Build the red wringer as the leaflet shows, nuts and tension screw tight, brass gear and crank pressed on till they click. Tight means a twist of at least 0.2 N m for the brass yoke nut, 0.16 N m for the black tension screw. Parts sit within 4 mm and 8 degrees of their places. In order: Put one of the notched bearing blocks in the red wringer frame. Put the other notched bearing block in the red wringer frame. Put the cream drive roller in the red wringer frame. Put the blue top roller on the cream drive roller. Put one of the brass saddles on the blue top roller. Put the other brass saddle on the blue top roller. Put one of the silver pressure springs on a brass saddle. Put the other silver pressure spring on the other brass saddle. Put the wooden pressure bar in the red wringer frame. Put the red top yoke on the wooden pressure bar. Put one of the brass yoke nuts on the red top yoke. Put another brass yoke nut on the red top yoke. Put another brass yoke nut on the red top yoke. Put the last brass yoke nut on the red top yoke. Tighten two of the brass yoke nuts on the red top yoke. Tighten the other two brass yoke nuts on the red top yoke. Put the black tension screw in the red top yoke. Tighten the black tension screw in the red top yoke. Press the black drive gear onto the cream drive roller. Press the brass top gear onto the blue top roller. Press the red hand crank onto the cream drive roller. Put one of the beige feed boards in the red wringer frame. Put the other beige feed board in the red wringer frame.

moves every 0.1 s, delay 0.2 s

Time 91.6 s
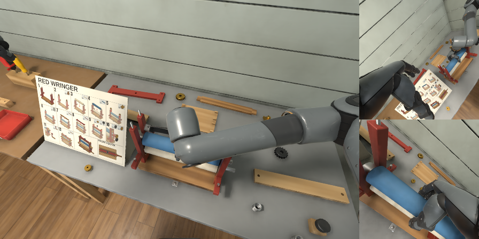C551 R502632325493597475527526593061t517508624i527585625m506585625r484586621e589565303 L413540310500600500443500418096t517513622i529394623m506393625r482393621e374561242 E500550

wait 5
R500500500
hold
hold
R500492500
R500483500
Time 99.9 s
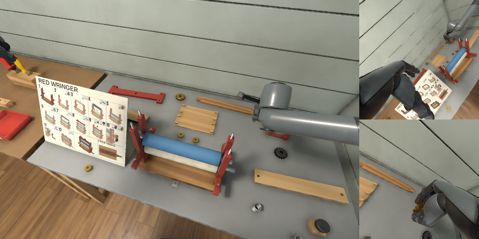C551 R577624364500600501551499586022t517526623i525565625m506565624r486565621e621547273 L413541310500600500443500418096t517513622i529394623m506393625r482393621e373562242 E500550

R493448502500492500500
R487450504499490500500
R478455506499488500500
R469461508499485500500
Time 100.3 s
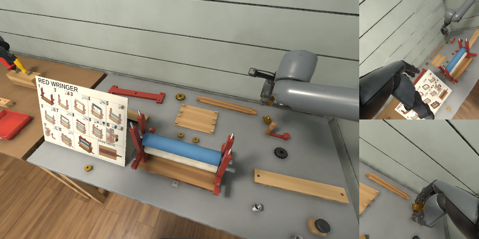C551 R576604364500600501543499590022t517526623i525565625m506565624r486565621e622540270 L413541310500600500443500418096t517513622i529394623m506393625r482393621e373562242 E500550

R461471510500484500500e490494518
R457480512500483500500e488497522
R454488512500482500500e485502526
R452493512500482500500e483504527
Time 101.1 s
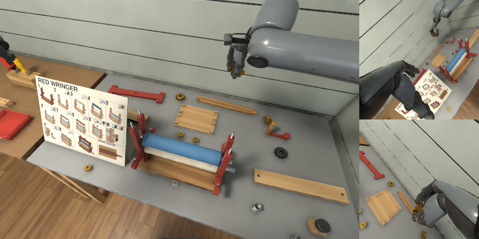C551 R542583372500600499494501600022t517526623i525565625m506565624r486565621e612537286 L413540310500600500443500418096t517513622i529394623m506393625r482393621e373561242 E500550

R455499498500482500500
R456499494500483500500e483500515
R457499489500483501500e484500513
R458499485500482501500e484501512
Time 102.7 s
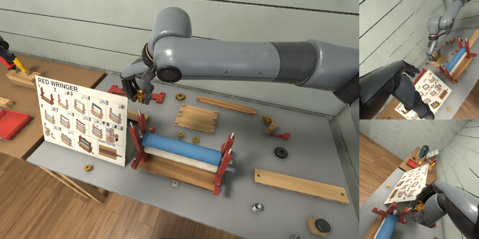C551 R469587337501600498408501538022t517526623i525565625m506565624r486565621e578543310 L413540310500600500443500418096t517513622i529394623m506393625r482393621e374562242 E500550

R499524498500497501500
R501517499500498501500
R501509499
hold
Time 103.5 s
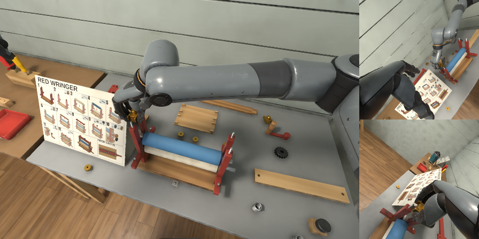C551 R465599334501600498404501528022t517526623i525565625m506565624r486565621e577549311 L413540310500600500443500418096t517513622i529394623m506393625r482393621e374561242 E500550

R498507501500498499500
R499507500500498499500
R499505500501499500500
R500504500
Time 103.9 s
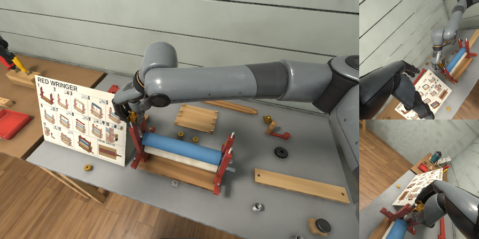C551 R465601334501600498404502526022t517526623i525565625m506565624r486564621e576549311 L413540310500600500443500418096t517513622i529394623m506393625r482393621e373561242 E500550

R501504499
R501504499
R500504500
hold
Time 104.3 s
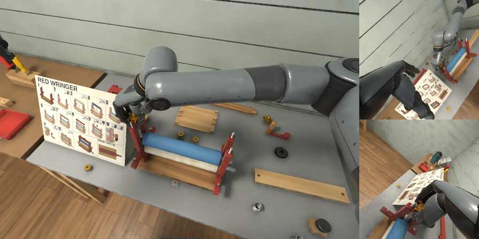C551 R465603334501600499403501526022t517526623i525565625m506565624r486564621e576551311 L413540310500600500443500418096t517513622i529394623m506393625r482393621e373561242 E500550

hold
hold
R500502499
R500506499
R500508500
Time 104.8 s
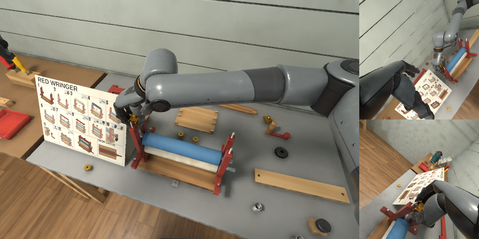C551 R465604334501600499403501526022t517526623i525565625m506565624r486564621e576551311 L413540310500600500443500418096t517513622i529394623m506393625r482393621e374561242 E500550

R500508500
R500511500
R500515500
R501519500
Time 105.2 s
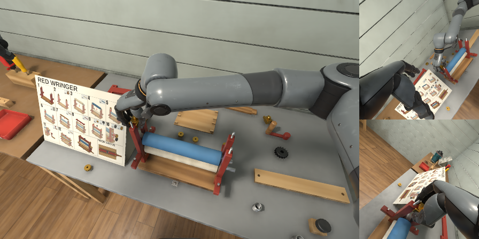C551 R465608334501600499403501526022t517526623i525565625m506565624r486564621e576554311 L413540310500600500443500418096t517513622i529394623m506393625r482393621e374561242 E500550

R501522500
R500520499e498507499
R500516499
R500512500
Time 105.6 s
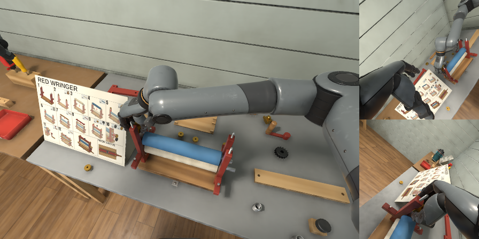C551 R465615334501600499403501526022t517526623i525565625m506565624r486564621e576558310 L413540310500600500443500418096t517513622i529394623m506393625r482393621e374561242 E500550

R501510500t502517496i499491498m500494498r500497499
R500505500t501506499i500497499m500498499r500499500
Rt500499500i500501500m500501500r500501500
R501505500t500499500i500501500m500502500r500502500
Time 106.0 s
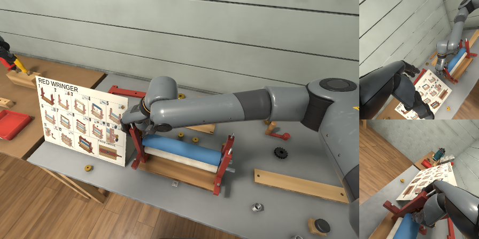C550 R464622334501600499403501526023t517526623i525565625m506565624r486564621e575561310 L413541310500600500443500418096t517513622i529394623m506393625r482393621e374562242 E500550

Rt500498500i500502500m500502500r500502500
Rt500497500i500502500m500503500r500503500
Rt500494500i501507500m500506500r499507500
Rt500492501m500506500r499508500
Rt500491501m500505500
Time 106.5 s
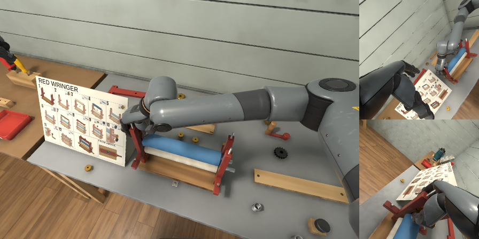C550 R464622334501600499403501526027t517524623i525567625m506567624r486567621e574561310 L413541310500600500443500418096t517513622i529394623m506393625r482393621e374562242 E500550

Rt500491501
Rt500491501
Rt500491501
Rt500490501
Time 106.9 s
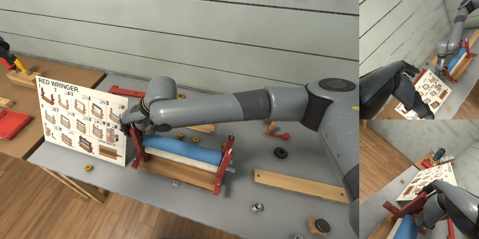C550 R464622334501600499403501526036t517522623i526574625m506574624r485575621e575561310 L413541310500600500443500418096t517513622i529394623m506393625r482393621e374562242 E500550

hold
Rt500490501
Rt500490501
R503503499t500489501
R503497499
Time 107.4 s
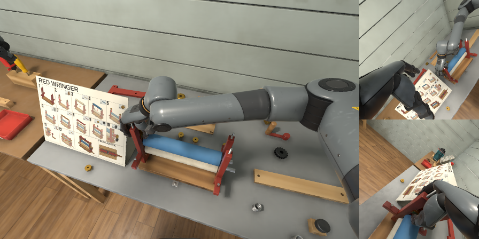C550 R464622334501600499403501526037t517521623i526574625m506574624r485575621e575561310 L413541310500600500443500418096t517513622i529394623m506393625r482393621e374562242 E500550

R502488500
R501476500t500502500
R501468500t500508500
R500462499
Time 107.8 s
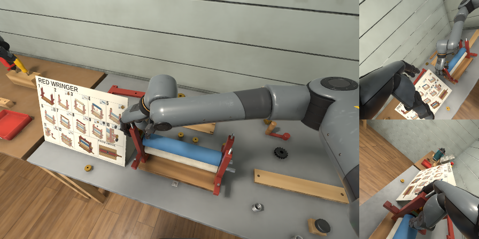C551 R464619334501600499403501526047t517511624i526574625m506574624r485575621e575559310 L413541310500600500443500418096t517513622i529394623m506393625r482393621e374562242 E500550

R499461499t500506500
R500465500
R500471500e500482501
R500478500
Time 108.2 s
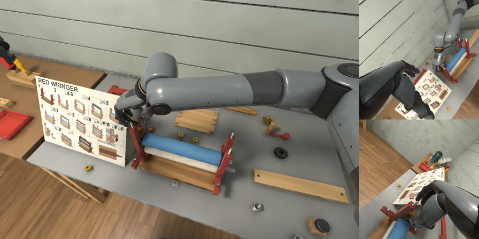C551 R465602334501600499403501526039t517518624i526574625m506574624r485575621e576550311 L413541310500600500443500418096t517513622i529394623m506393625r482393621e374562242 E500550

R500485500
R500493500
hold
hold
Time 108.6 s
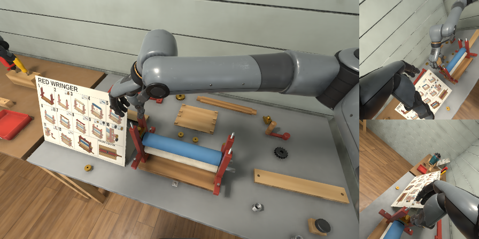C551 R465593334501600499403501526038t517519624i526574625m506574624r485575621e576546311 L413540310500600500443500418096t517513622i529394623m506393625r482393621e374561242 E500550

B502500500
B512500500
B526500500
R500502504499500500500 B535500500
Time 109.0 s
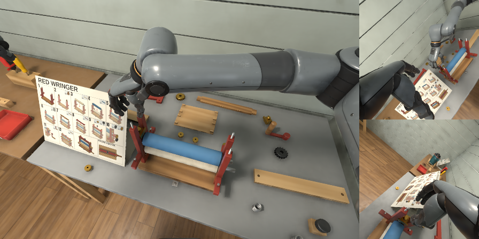C550 R465593334501600499403501526038t517519624i526574625m506574624r485575621e576546313 L413540310500600500443500418096t517513622i529394623m506393625r482393621e374561244 E500550

B533500499
B521500499
hold
hold
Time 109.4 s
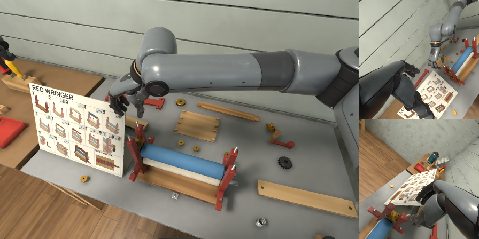C551 R465594333501600498403502526038t517519624i526574625m506574624r485575621e576546309 L413541310500600499443499418096t517513622i529394623m506393625r482393621e374561240 E500550

hold
hold
hold
hold
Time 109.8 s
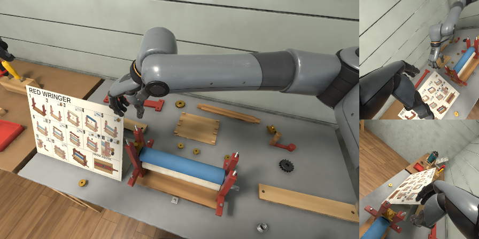C550 R465593334501600499403501526038t517519624i526574625m506574624r485575621e576546312 L413540310500600500443500418096t517513622i529394623m506393625r482393621e374562243 E500550

hold
hold
hold
hold
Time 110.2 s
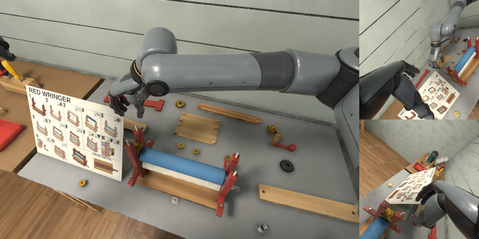C551 R465593334501600498403502526038t517519624i526574625m506574624r485575621e576546310 L413540310500600499443500418096t517513622i529394623m506393625r482393621e374561241 E500550

R504503505500503500500t500497500i500503500m500503500r500503500
R510505510500506500500
R515506512500508500500
R519507513500511500500
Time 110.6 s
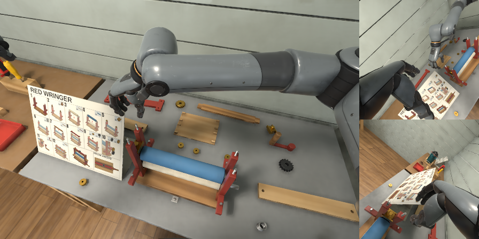C551 R466594335501600499404502529040t517518624i526575625m506575625r485576621e578546310 L413540310500600500443500418096t517513622i529394623m506393625r482393621e374561242 E500550

R524509516500514500500
R528511520500516500500
R529513522500517500500
R529513523500518500500
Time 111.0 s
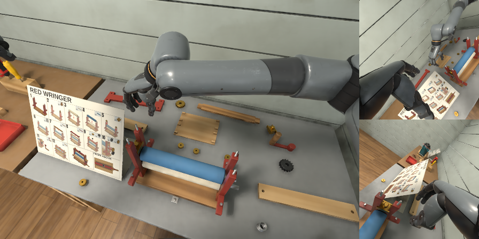C550 R475597342501600499411501546044t517516624i526577625m506577625r485577621e585548308 L413540310500600500443500418096t517513622i529394623m506393625r482393621e374561242 E500550

R530513522500518500500
R530512522500518499500e514504492
R530512522501518499500e512501493
R529513522501517500500
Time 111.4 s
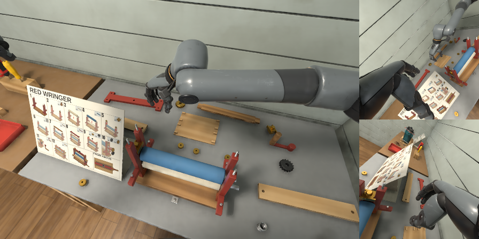C551 R488603352500600498427501568044t517516624i526577625m506577625r485577621e592551304 L413540310500600500443500418096t517513622i529394623m506393625r482393621e374561242 E500550

R529512522500517500500
R529512522500518500500
R530512522500518499500
R530512521500518499500
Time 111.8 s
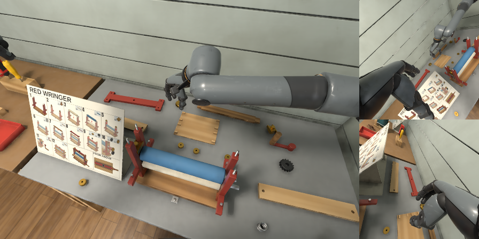C551 R501608362500600498448501586044t517516624i526577625m506577625r485577621e596553301 L413540310500600500443500418096t517513622i529394623m506393625r482393621e373561242 E500550

R530512520501518500500
R530512518501517500500
R531513516500517500500
R532512514500518500500e505502496
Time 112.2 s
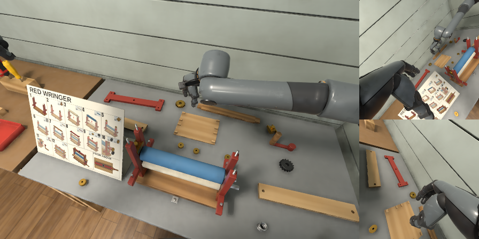C551 R512613370500600498471501596044t517516624i526577625m506577625r485577621e598555300 L413540310500600500443500418096t517513622i529394623m506393625r482393621e374561242 E500550

R532512512501518499500
R532512510501518499500
R532512508500517500500
R534512506500517500500
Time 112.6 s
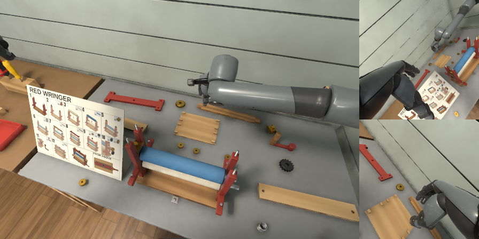C551 R528619377500600499501501600044t517516624i526577625m506577625r485577621e600558297 L413540310500600500443500418096t517513622i529394623m506393625r482393621e373561242 E500550

R534512504500518499500
R534513502500518499500
R534512500501517500500e507502493
R535512497501517500500e508501492
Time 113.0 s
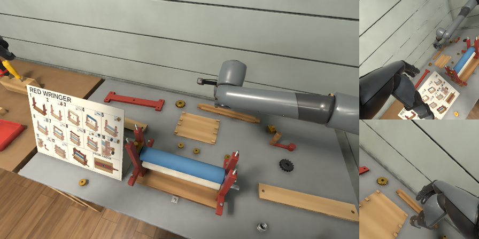C551 R541624380500600499525501597044t517516624i526577625m506577625r485577621e602560295 L413540310500600500443500418096t517513622i529394623m506393625r482393621e373561242 E500550

R536512496500518499500e508503491
R537513494500518500500e507503493
R536512494500518500500
R536513493500518500500
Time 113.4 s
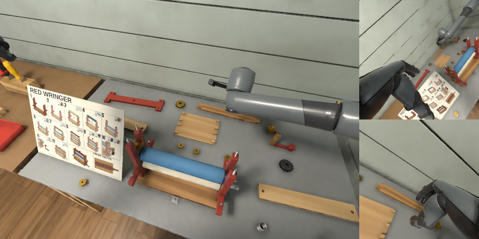C551 R557630379500600500550501587044t517516624i526577625m506577625r485577621e606562292 L413540310500600500443500418096t517513622i529394623m506393625r482393621e374562242 E500550

R536512494500517499500
R537512494500517499500
R536512494500518500500
R536512493500518500500e504500495
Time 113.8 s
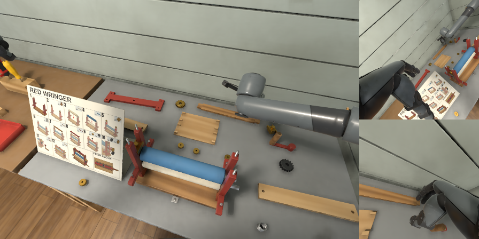C551 R575635376500600500574500567044t517516624i526577625m506577625r485577621e609564287 L413540310500600500443500418096t517513622i529394623m506393625r482393621e374561242 E500550

R536512493500518499500
R537512494500518499500
R535512494500517500500
R534511494500516500500
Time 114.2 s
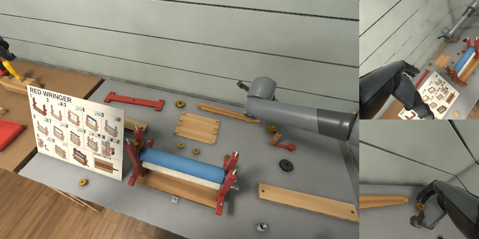C551 R591641373500600500590500544044t517516624i526577625m506577625r485577621e611565286 L413540310500600500443500418096t517513622i529394623m506393625r482393621e374561242 E500550

R530510494500514500500
R524508496500512499500
R517506497500509499500
R511504497500506500500
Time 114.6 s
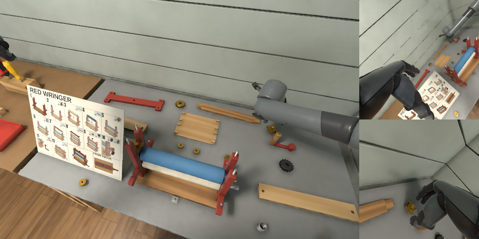C551 R604645371499600500597501525044t517516624i526577625m506577625r485577621e611567284 L413540310500600500443500418096t517513622i529394623m506393625r482393621e373561242 E500550

R506502498
hold
hold
hold
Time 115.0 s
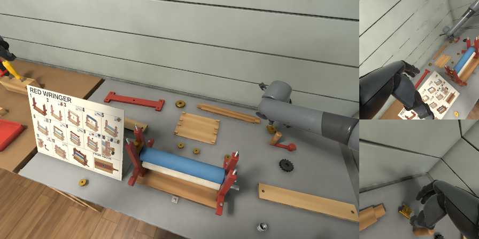C551 R609647370500600500599500515044t517516624i526577625m506577625r485577621e611568284 L413540310500600500443500418096t517513622i529394623m506393625r482393621e374561242 E500550

R500505503
R501512506
R501518508e489508510
R501521509
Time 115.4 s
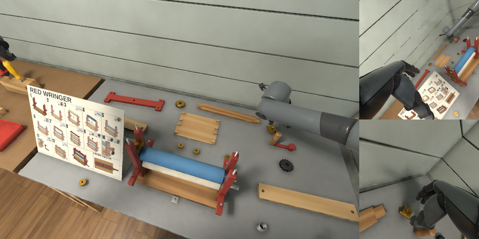C551 R610650372500600500599500515044t517516624i526577625m506577625r485577621e609570285 L413540310500600500443500418096t517513622i529394623m506393625r482393621e374561242 E500550

R501520507
R501519504500500499500
R501516502
R500515501
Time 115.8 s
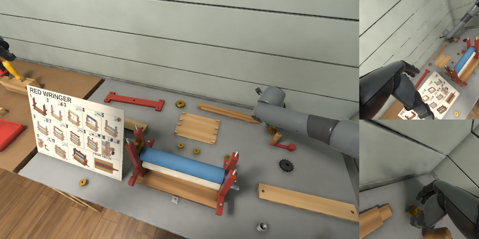C551 R610658374500600500599500515044t517516624i526577625m506577625r485577621e605573288 L413540310500600500443500418096t517513622i529394623m506393625r482393621e374561242 E500550

R500514500
R500511500
R500506500
hold
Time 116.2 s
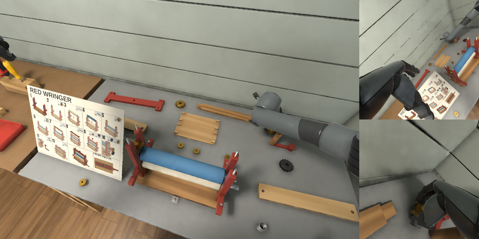C551 R610664375500600500599500515044t517516624i526577625m506577625r485577621e601577290 L413540310500600500443500418096t517513622i529394623m506393625r482393621e374561242 E500550

hold
Rt500504500i500496500m500497500r500497500
Rt500510500i499491500m500492500r501491500
Rt500513500i499487500m500488500r501487500
Rt500511500i499494500m500488500r501488500
Rt500499500i499494500m500495500r501494499
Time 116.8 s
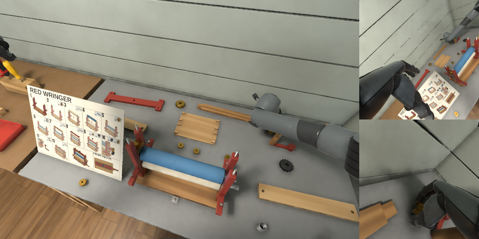C551 R610665375500600500599500515037t517520624i526573625m506574625r485574621e601578290 L413540310500600500443500418096t517513622i529394623m506393625r482393621e374561242 E500550

Rt500504499i500495499m500500499r500498499
Rt501514496i499490497m500498498r500497499
Rt502524493i499488496m500495498r500498500
Rt502526491i499487495m500494498
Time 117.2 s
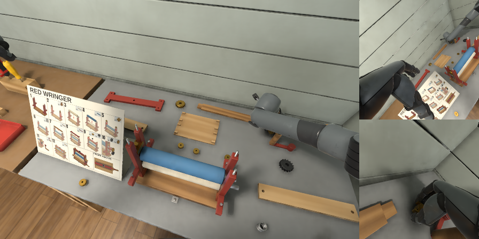C551 R610665375500600500599500515026t517524624i525566625m506566625r486564621e601578290 L413540310500600500443500418096t517513622i529394623m506393625r482393621e374561242 E500550

R500500500i499486496r500497499
R500499500m500494498r500496499
R500495500t502524492
R500491500i499485495
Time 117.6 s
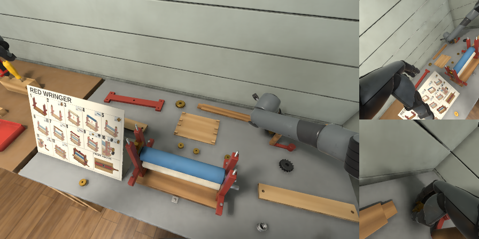C551 R610665375500600500599500515022t517527623i525566625m506565624r486565621e601578290 L413540310500600500443500418096t517513622i529394623m506393625r482393621e374561242 E500550

R500487500
R500484500
R500481500
R500480500e508487499
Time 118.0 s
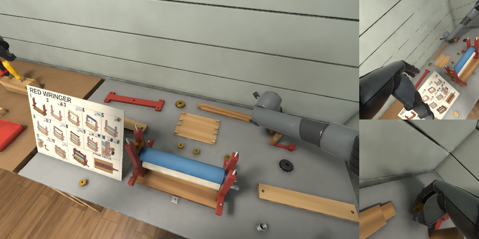C551 R610661375500600500599500515022t517527623i525565625m506566624r486565621e603576289 L413540310500600500443500418096t517513622i529394623m506393625r482393621e373561242 E500550

R500483500
R500487500
R500493500
hold
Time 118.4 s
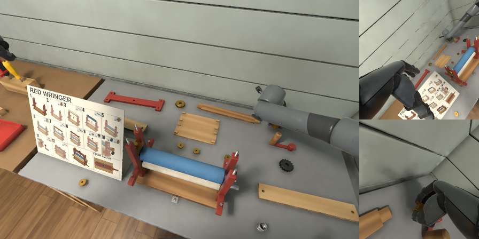C551 R610654375500600500599500515022t517527623i525565625m506566624r486565622e606572288 L413540310500600500443500418096t517513622i529394623m506393625r482393621e373561242 E500550

hold
R500492500500499500500
R500482500500497500500
R500472500500496500500
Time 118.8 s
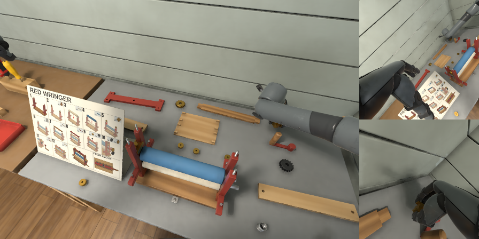C551 R610653375500600500599500515022t517527623i525565625m506566624r486565622e606571288 L413540310500600500443500418096t517513622i529394623m506393625r482393621e373561242 E500550

R500465499500495500500
R500456499500493500500
R500451500500492500500e514473491
R500447500500492501500e513471490
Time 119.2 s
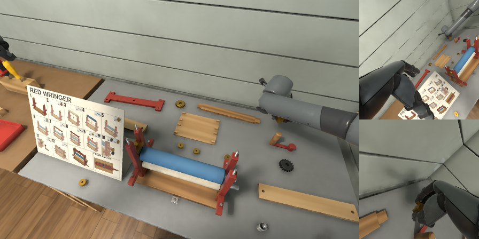C551 R610642375501600500598499521022t517527623i525565625m506566624r486565622e610566286 L413540310500600500443500418096t517513622i529394623m506393625r482393621e373561242 E500550

R500446500499491501500e511473490
R499446499499490500500
R497447498500490500500
R493449496500487500500t503524493m500493498
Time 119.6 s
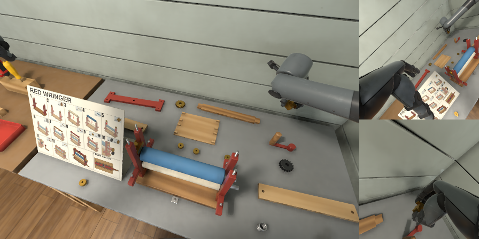C551 R610620375500600500594500534022t517527623i525565625m506566624r486565622e616554281 L413540310500600500443500418096t517513622i529394623m506393625r482393621e373562242 E500550

R489452494500484500500
R485461491500483500500
R482470490500482501500
R481477489500482501500
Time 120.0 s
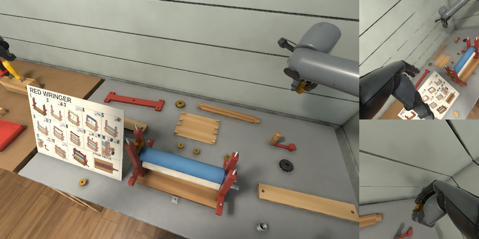C551 R606595373501600501584499555022t517526624i525565625m506565624r486565621e621543272 L413540310500600500443500418096t517513622i529394623m506393625r482393621e373561242 E500550

R479482489499482500500
R478486488499482500500t503523493i499486496
R478490487500482500500
R477493487500482500500
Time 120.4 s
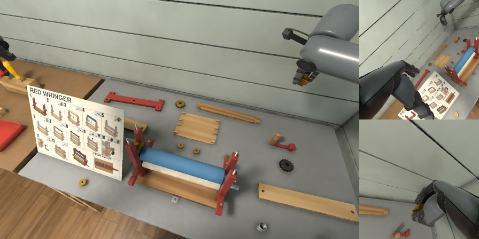C551 R597586368500600500565500576022t517526624i525565625m506565624r486564621e623538266 L413540310500600500443500418096t517513622i529394623m506393625r482393621e373561242 E500550

R476496486500482501500
R476497486500482501500
R476498486500482500500t502522494i499487496m500495498
R475499486500482500500
